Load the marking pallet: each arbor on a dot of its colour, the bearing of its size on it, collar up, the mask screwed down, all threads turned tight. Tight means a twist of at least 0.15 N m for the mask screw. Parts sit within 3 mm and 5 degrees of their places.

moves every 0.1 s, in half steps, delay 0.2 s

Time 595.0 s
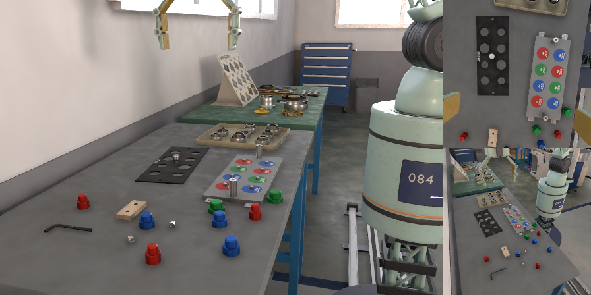C516 R482518526500600500595500469176e577363523

hold
R500504500
R500516500e500516500
R500532500e502534499
R500546500e500546500
R500554500e494548500
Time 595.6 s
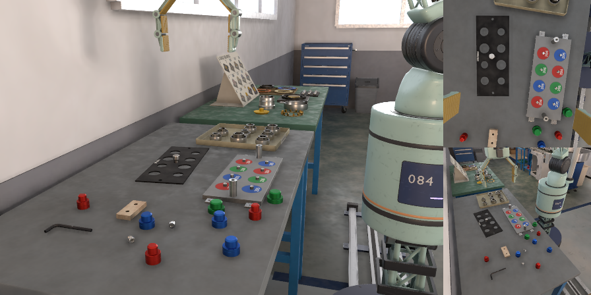C516 R482521526500600500595500469176e577366523

R500554500e494546500
R500548500e497544500
R500540500e503542500
R500540500e503542500
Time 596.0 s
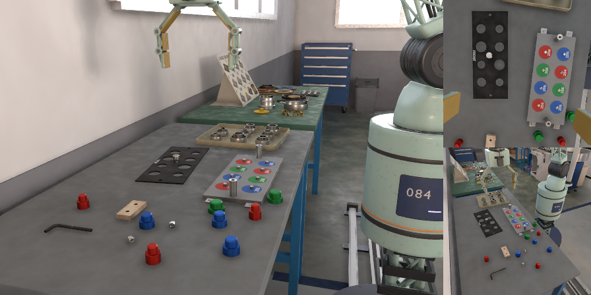C516 R482531526500600500595500469176e576374523

R500542500e500542500
R500540500e500542500
R500536500e503542500
R500526500e508538501
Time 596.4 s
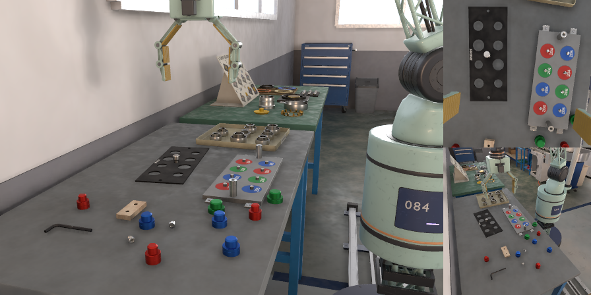C516 R482540526500600500595500469176e576383523

R500514500e507522499
hold
hold
hold
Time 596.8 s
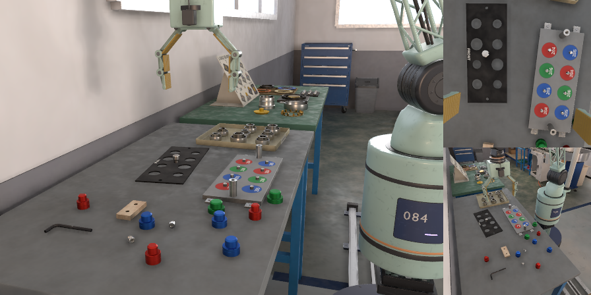C516 R482544526500600500595500469176e577390523

hold
R500500500 B499500500
B493500500
B481500500
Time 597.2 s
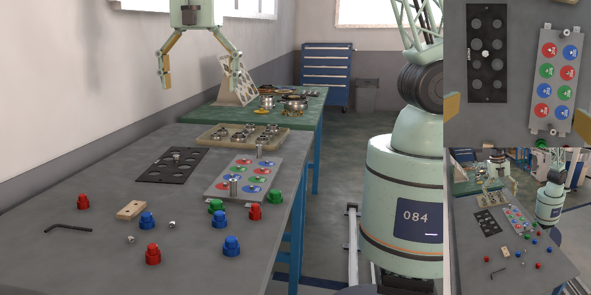C516 R482544526500600500595500469176e577390523

B467499500
B455498500
B446499500
B441499500
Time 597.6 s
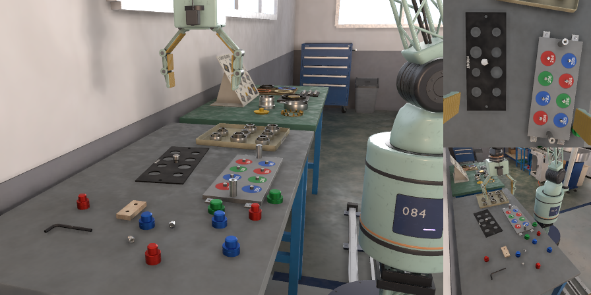C516 R484544535500600501595500469176e579390530

B440498500
B442498500
B448499500
B457499500
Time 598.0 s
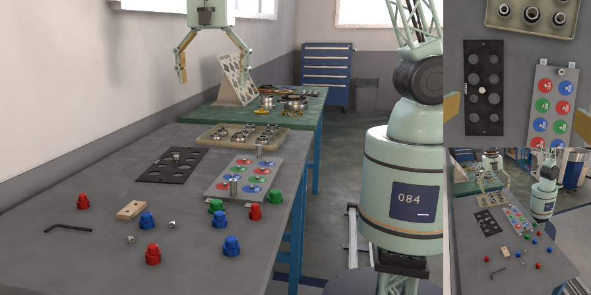C516 R491544558500600500595500469176e586390552

B469499500
B482500500
hold
hold
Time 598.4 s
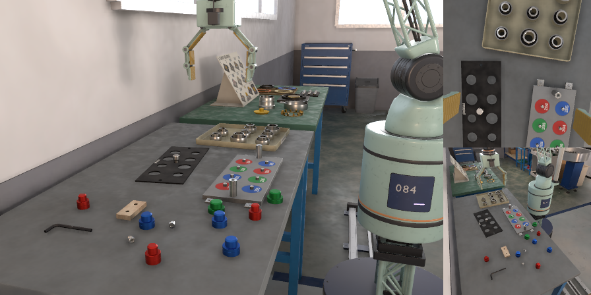C516 R496544574500600499595500469176e591390571

hold
hold
hold
R509510479500510500460
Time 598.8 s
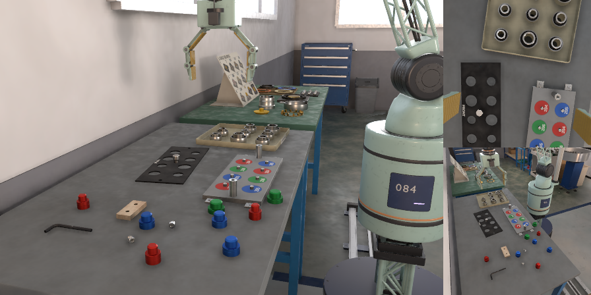C516 R496544575500600500595500469176e592390572

R516520454500522500460
R527534427500534500460
R534540410500542500460
R537544399500546500460
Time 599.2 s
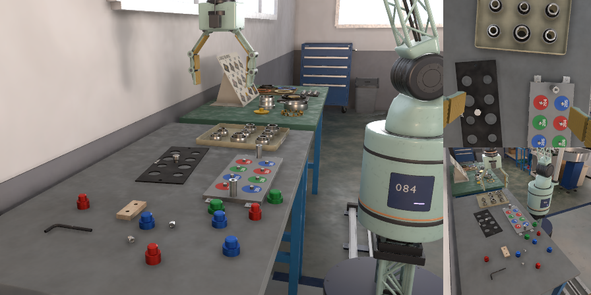C516 R499548566500600500590500456149e592390568

R539546398497546500460
R537546399497546500460
R537546399497546500460
R537546399497546500460
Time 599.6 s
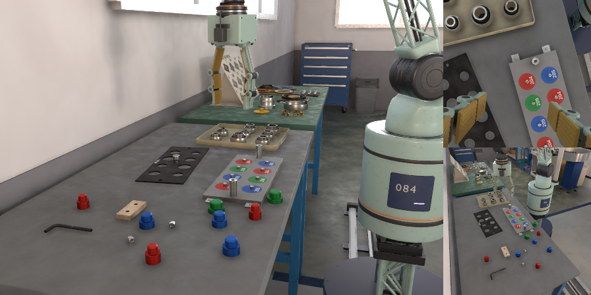C516 R506556548500600501573501432098e591390562

R539548401494546500471
R539548401494546500500
R537548399494546500500
R537550399496546498500
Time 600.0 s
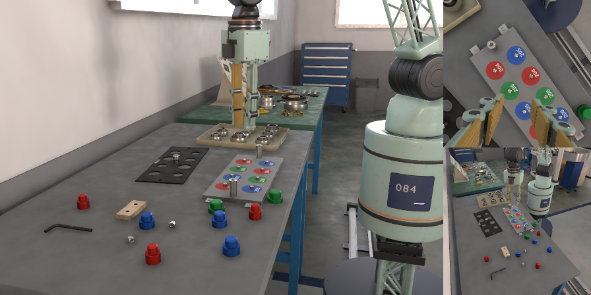C516 R514566527499600502546502411048e588392551

R537550402496546498500
R536550401494546500500
R536550401494544500500
R534550405494542500500
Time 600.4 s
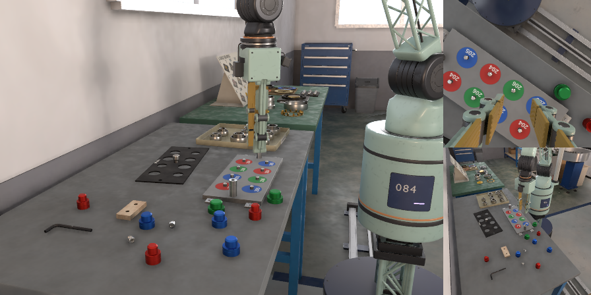C516 R521576507500600503514503401048e585396538

R532550412494540500500
R526544432494532500500
R516532454494520500500
R506518479496510498500
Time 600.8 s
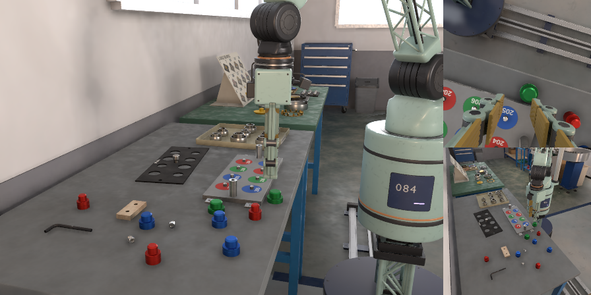C516 R528587488500600502484502401048e581402523

hold
R500500500
hold
R500502500
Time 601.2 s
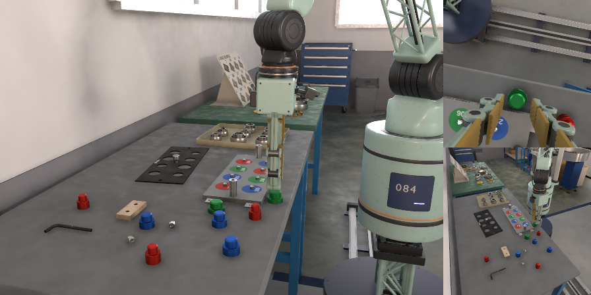C516 R530590484500600501477501403048e579404518

R500516500
R501530502
R501538502
R501532502
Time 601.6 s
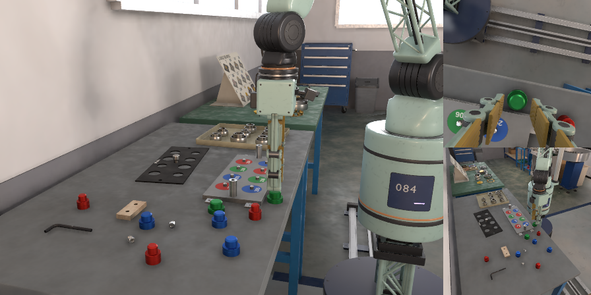C516 R530592484500600500478500403048e579405518

R500520500498500501500
hold
hold
hold
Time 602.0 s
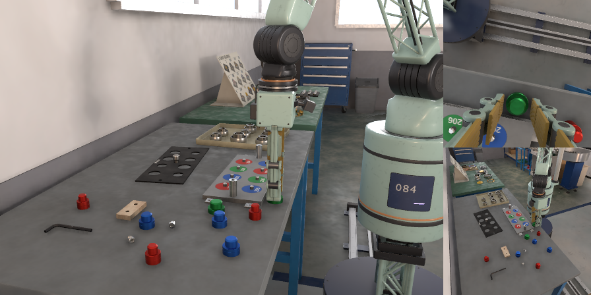C516 R530597484500600500478500403048e575408515

R500500500500500500460
R500500500500500500460
R500500500500500500460
R500500500500500500461
hold
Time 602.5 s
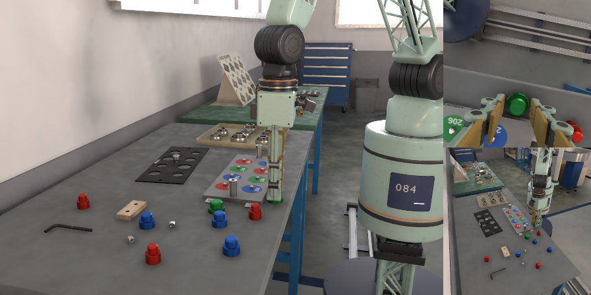C516 R530597484500600500478500403039e575408516

hold
R500496500
R498480501
R497460508
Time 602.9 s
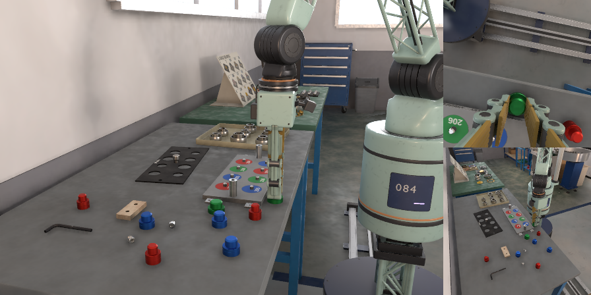C516 R530597484500600500478500403028e575408516

R492444531
R484442556
R476460579
R470484591
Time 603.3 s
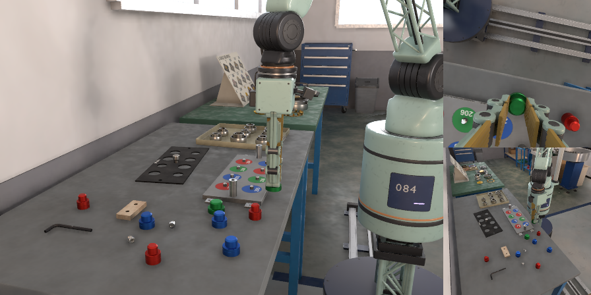C516 R529589488500600500478500402028e579404520

R469508593
R474518583
R481526561
R490526538
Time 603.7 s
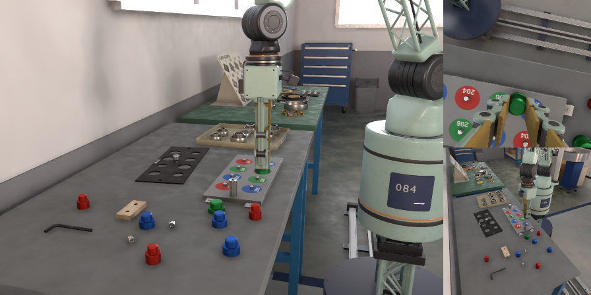C516 R523586506501600498478498403028e578400533

R495518515
hold
hold
hold
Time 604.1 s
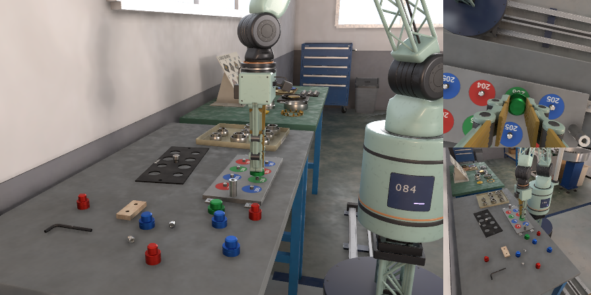C516 R521590513500600499478499403028e573402536

hold
hold
R501506502
R501512502
R501518502
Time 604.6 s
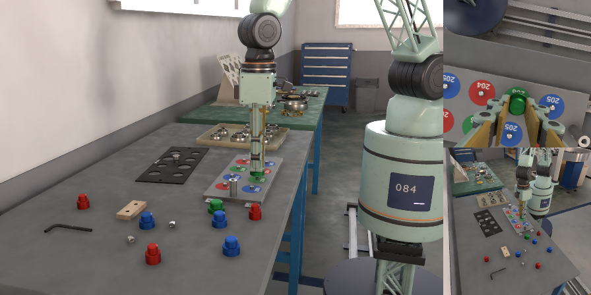C516 R521590513500600500478500403028e573402536

R500516500
R500512500
R500508500
hold
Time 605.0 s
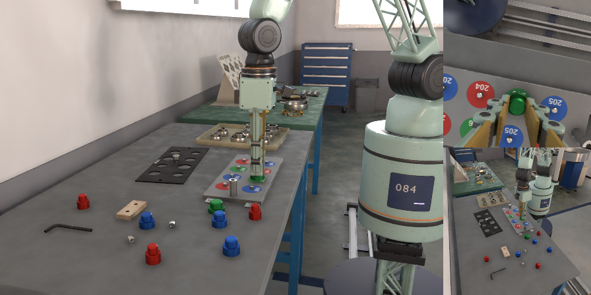C516 R521594513500600500478500403028e571404535

hold
hold
R500500500500500500520
hold
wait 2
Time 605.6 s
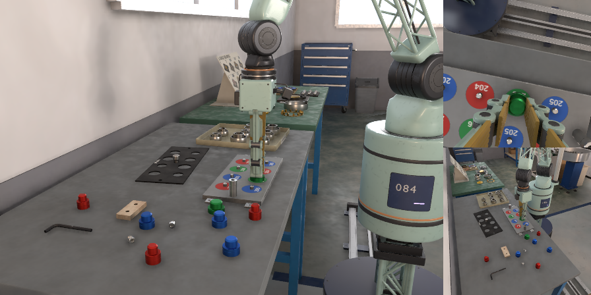C516 R521594513500600500478500403028e570405534

hold
hold
R500498500
R500480497
R495460491
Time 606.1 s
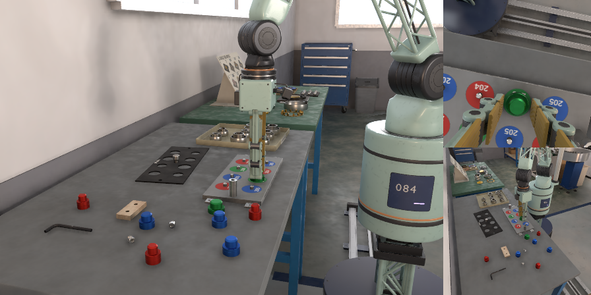C516 R521594513500600500478500403048e570405534

R481442469
R464442446
R455454426
R448470415
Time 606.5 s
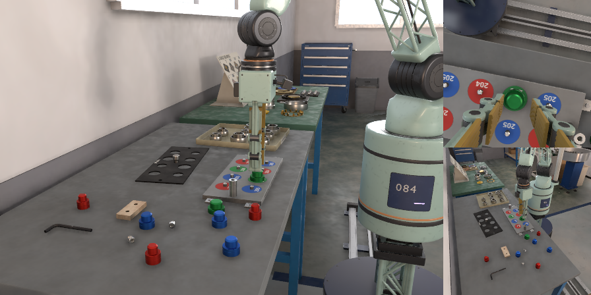C516 R520587510500600500478500402048e575401535

R443488409
R443498409
R442508410
R443516409
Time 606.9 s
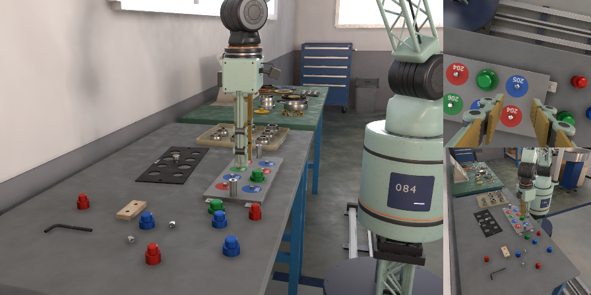C516 R510580494500600501478501403048e575404529

R447528417
R456538427
R470542452
R485538473
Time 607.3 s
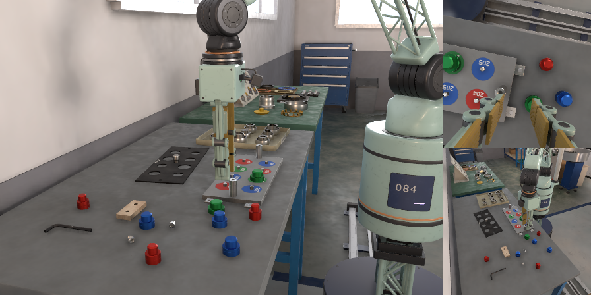C516 R498582476501600502478502403048e566413518

R494522490
R497510497
hold
hold
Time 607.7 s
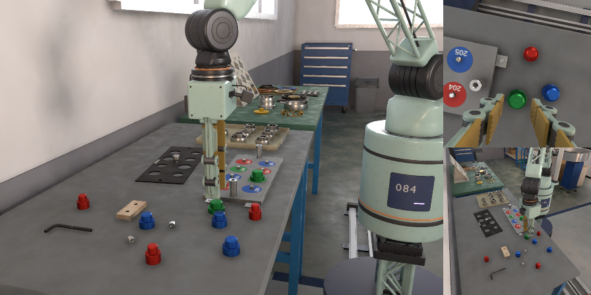C516 R494590469501600501478501403048e561419512

R501516502
R503532503
R501540502
R501532502
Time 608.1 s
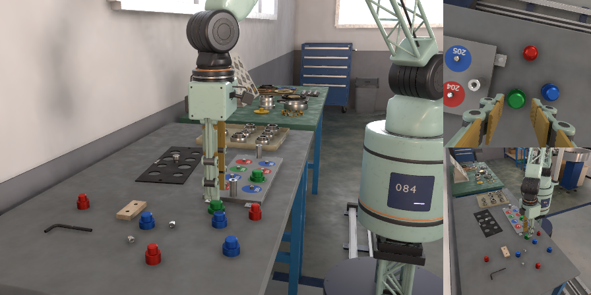C516 R494590469500600500478500403048e561419512

R501520502
R500508500
hold
hold
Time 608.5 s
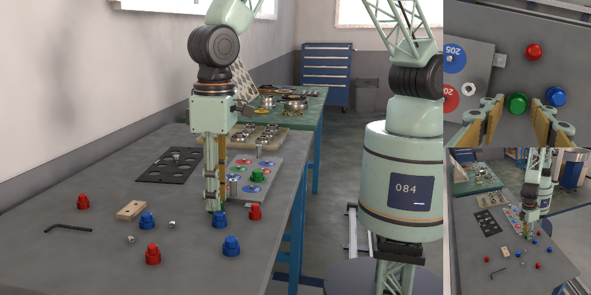C516 R494597470500600500478500403048e558422510

R500500500500500500460
R500500500500500500460
R500500500500500500460
R500500500500500500462
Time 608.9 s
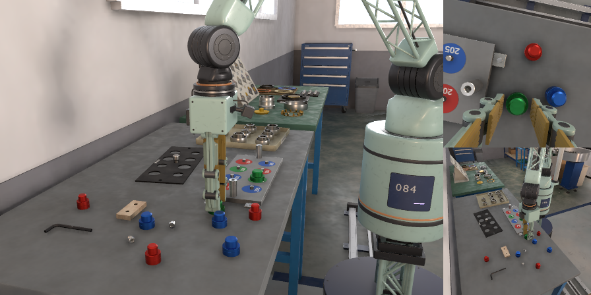C516 R494597469500600500478500403044e558422510

hold
hold
R500496500
R501476502
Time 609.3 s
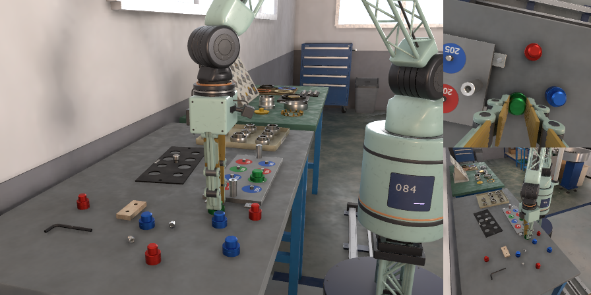C516 R494597469500600500478500403028e558422510

R502452509
R506426529
R510418552
R518430577
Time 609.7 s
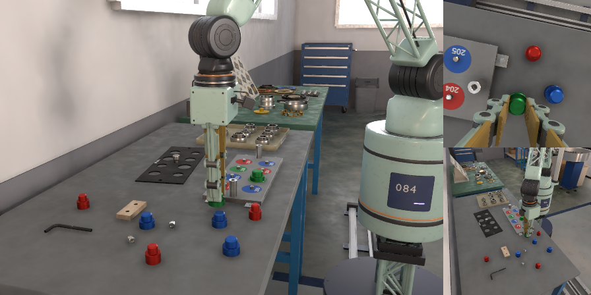C516 R494591471500600500478500402028e560419512

R521454595
R524478608
R524492614
R524508614
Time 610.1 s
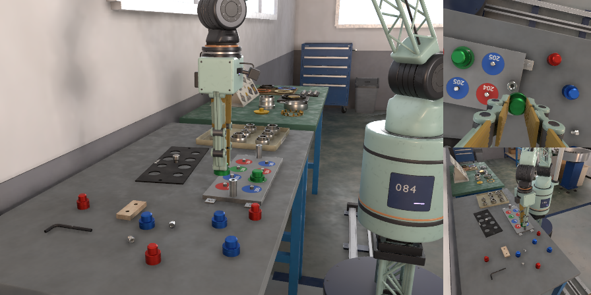C516 R498578487499600499478498402028e569408525

R526518613
R524524611
R523530610
R523538604
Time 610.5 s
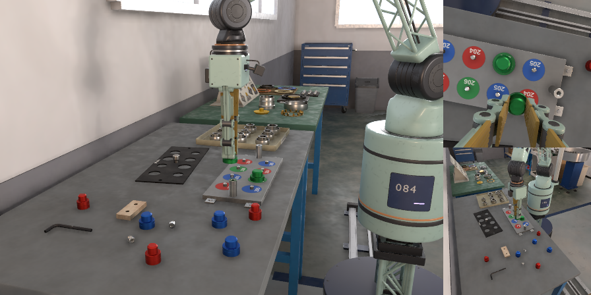C516 R503580510499600498478498403028e572403537

R521540595
R516538571
R511532546
R505520522
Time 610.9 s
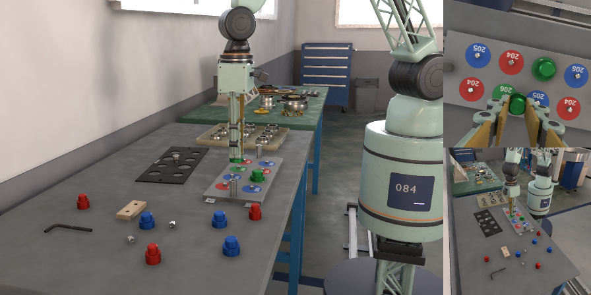C516 R508587531500600498478498403028e569402547

hold
hold
hold
hold
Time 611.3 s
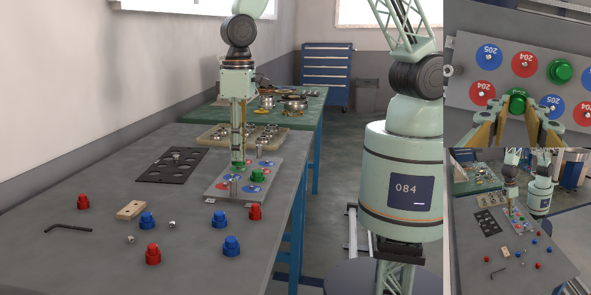C516 R509590535500600500478500402028e566404549

hold
R500506500
R500512500
R500516500
R500516500
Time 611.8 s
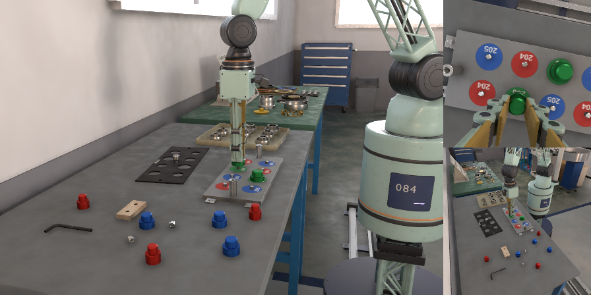C516 R509591535500600500478500402028e566404549

R500512500
R500508500
hold
R500502500
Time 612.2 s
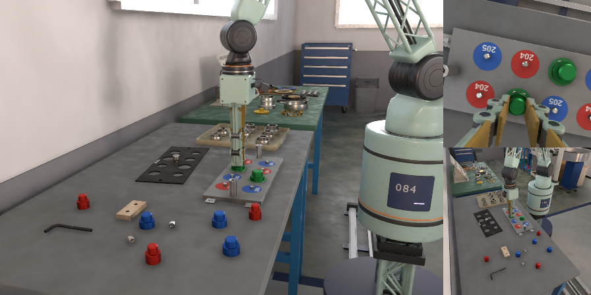C516 R509594535500600500478500403028e564406548

hold
hold
R500502500500500500511
hold
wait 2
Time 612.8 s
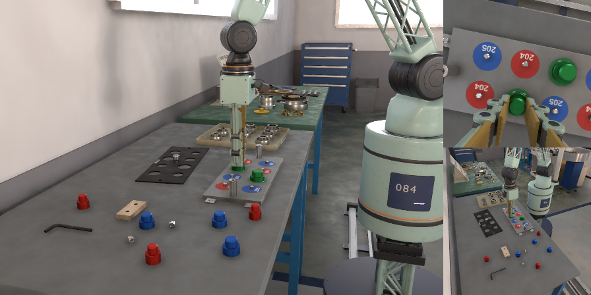C516 R509594535500600500478500402029e563406548

R500488500
R500470497
R503456482
R505460454
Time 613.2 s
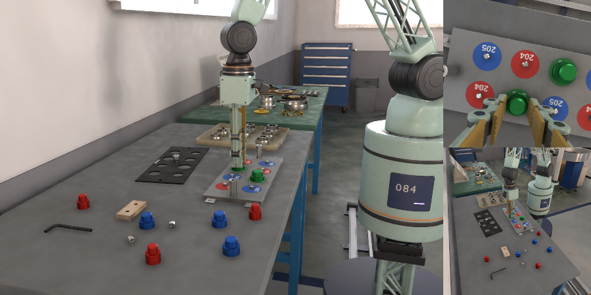C516 R509594535500600500478500403039e564406548

R507470425
R509484406
R509492397
R509496394
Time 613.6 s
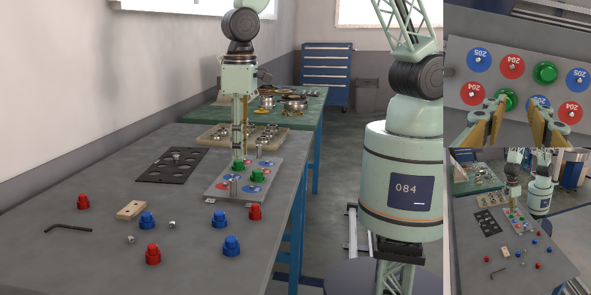C516 R510586526500600500478500403039e571402545

R511498396
R509500394
R509502394
R511502393
